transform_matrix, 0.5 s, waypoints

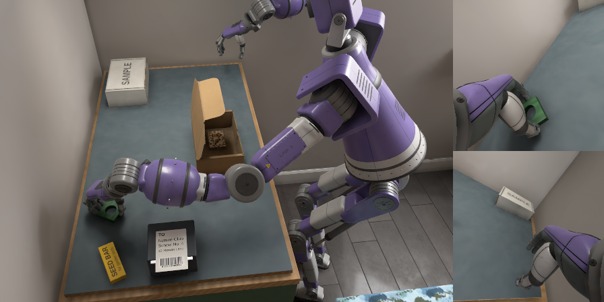R 491 -240 1010, 4 -1 -100, 100 7 4, 62, tips 15 8 125, 21 85 125, 4 85 125, -13 85 121. L 604 509 899, 0 0 -100, -100 9 0, 53, tips 16 -10 124, 21 -78 125, 4 -78 126, -12 -78 121. Base. Camera 61 1070 1796, 23 -69 -69, -95 -32 0
right matrix: -0.072 0.997 0.042 0.491 0.997 0.072 -0.008 -0.240 -0.011 0.042 -0.999 1.010; gripper: 0.062; thumb: 0.015 0.008 0.125; index: 0.021 0.085 0.125; middle: 0.004 0.085 0.125; ring: -0.013 0.085 0.121
left matrix: -0.091 -0.996 0.001 0.604 -0.996 0.091 0.004 0.509 -0.004 -0.001 -1.000 0.899; gripper: 0.053; thumb: 0.016 -0.010 0.124; index: 0.021 -0.078 0.125; middle: 0.004 -0.078 0.126; ring: -0.012 -0.078 0.121
base: 0.000 0.000 0.000

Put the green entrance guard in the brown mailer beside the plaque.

right ring: -0.013 0.085 0.122
left matrix: -0.074 -0.986 0.150 0.598 -0.992 0.088 0.086 0.506 -0.098 -0.143 -0.985 0.974; gripper: 0.038; thumb: 0.016 -0.032 0.122; index: 0.021 -0.067 0.123; middle: 0.004 -0.070 0.123; ring: -0.012 -0.076 0.122
